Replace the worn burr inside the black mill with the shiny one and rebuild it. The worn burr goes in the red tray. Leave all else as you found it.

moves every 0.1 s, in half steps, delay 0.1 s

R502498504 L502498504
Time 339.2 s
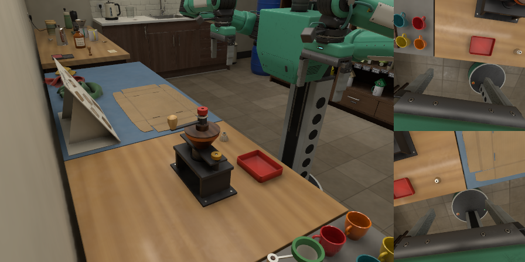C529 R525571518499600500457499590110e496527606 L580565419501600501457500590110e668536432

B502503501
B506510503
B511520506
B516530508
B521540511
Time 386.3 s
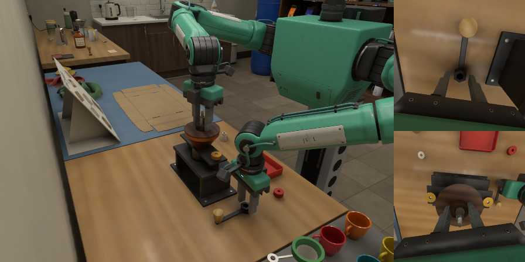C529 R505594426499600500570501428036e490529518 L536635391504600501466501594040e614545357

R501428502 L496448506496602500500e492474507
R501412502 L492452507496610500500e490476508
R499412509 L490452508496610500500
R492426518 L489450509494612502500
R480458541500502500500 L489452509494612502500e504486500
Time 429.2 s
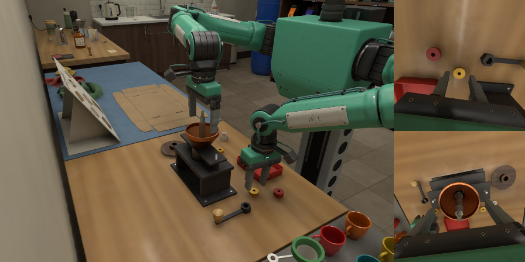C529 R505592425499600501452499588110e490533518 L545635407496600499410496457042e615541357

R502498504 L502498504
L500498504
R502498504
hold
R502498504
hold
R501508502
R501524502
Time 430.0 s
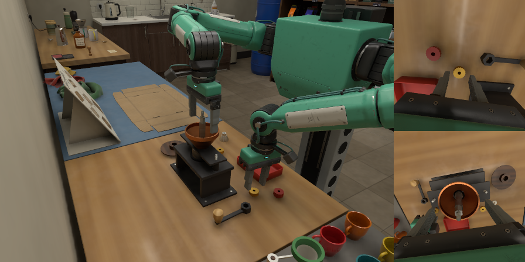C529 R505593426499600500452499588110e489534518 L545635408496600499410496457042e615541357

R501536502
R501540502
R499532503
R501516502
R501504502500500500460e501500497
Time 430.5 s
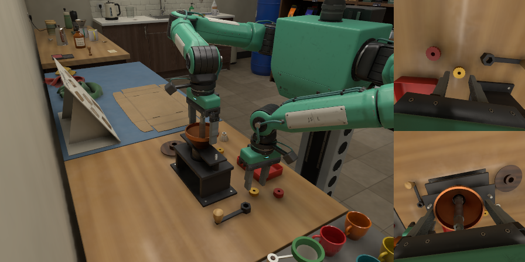C529 R505602425499600501452499588110e489538517 L545635408496600499410496457042e615541357

R501500502500500500460
R501498502498500501460
R501498502498500501490
R501482502500500500490
R501450502500500500490
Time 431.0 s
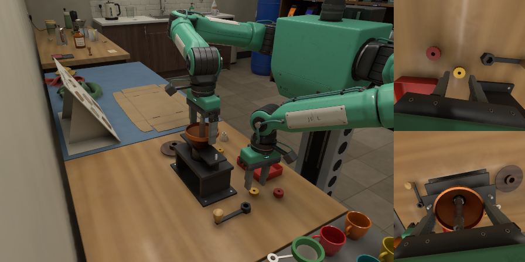C529 R505601425499600501452499588101e489537517 L545635408496600499410496457042e615541357

R501416502
R502394504
R502388506
R502386504e518446497
R496400502 L501484502
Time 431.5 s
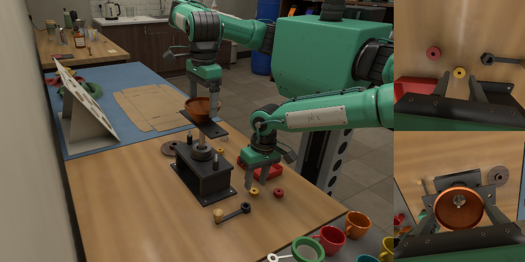C529 R505575426499600501452499588101e492525518 L545635408496600499410496457042e615541357

R485422500 L501458502e505476502
R461454501 L499428503501502502500e514462503
R431488500 L493404505503504503500e522458502
R416522500 L475398508512512504500e520470501
R414550500 L447402513524524505500
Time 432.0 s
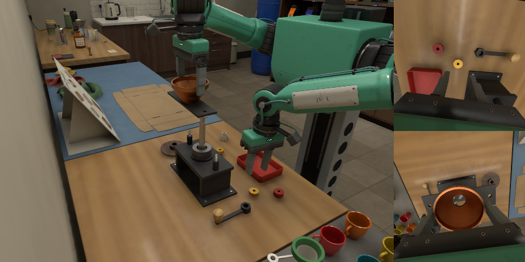C529 R492567425499600500452499588101e493523518 L543615408494600504408496461042e620532357

R427574501 L424424514533530506532
R442592500500500500500 L404450518535532507500
R452600500 L394474519535534505500
R455604501 L391488518536534503500
R456602503 L405500517532530500500
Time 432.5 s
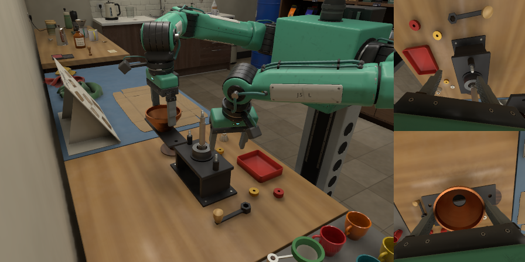C529 R475592424500600501452499588101e489537517 L516603412496593537401500489074e606540361

R456602503 L430512513526524500500
R458602502499500498500 L459514510518516501500e448538525
R459600499 L487508505e477512513
R463588500e508552471 Le493502505
R472570501
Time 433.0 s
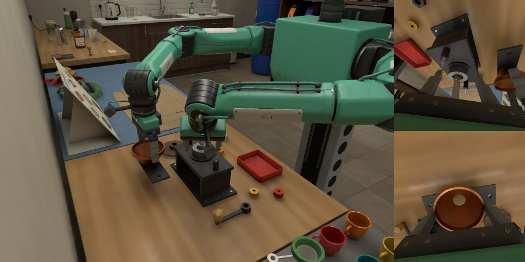C529 R462621424501600501452500587101e489553513 L506606413501587550400500502074e596547366

R483540500 L503496501500500500500
R494518502
hold
hold
hold
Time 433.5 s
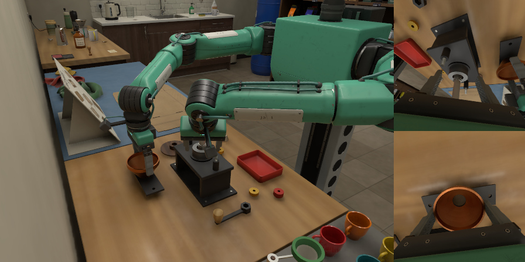C529 R460627424500600501451500587101e489556512 L506605413501587550400500502074e596547366

hold
hold
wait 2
L502514532
L503532559
L503546566
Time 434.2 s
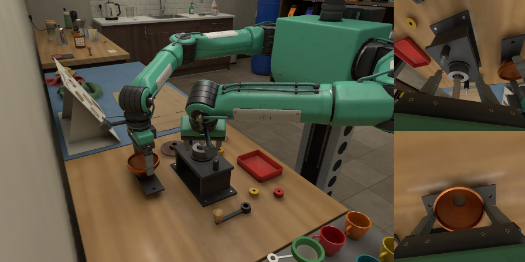C529 R460627423500600501451500587101e489556512 L506609419501587550400500502074e594549366

L502546558
L504530535
L503510514500500500460
L503500503500500500460
L503500501500500500460
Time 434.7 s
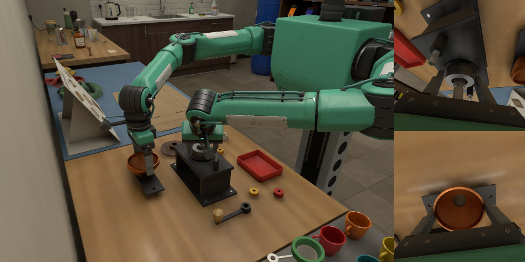C529 R460627423500600501451500587101e489556512 L506616427502587550400501502057e592552368

L503498501500500500490
R503496501 L503494501500500500490
R503514501 L503470501500500500490
R503528503 L503440501e499472503
R503522503 L503414501e502456504
R503508503499500503510 L502402504e503458503
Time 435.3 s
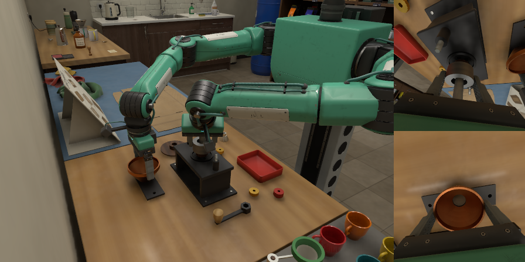C529 R460632424500600501452499588101e490559511 L506606427502587550400501502057e593547368

R505502502498500501500 L503396503e500456506
L501398502e499454509
L501402502e497462510
R501492502 L500402500e497464510
R505464502 L498418490e497470510
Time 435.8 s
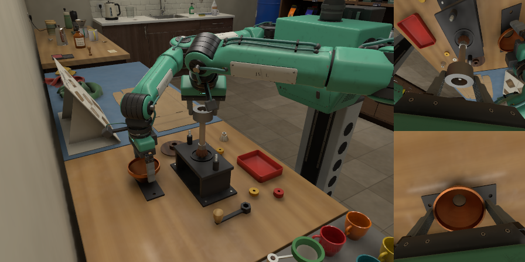C529 R460632423500600500452499588110e490559511 L506579427502587550400501502057e594534369

R514432503 L495444476e497478510
R538404502 L488488449
R564390504500500500460 L480536424
R577388503500500500460 L478574420
R582390506500500500460 L481596428e488556496
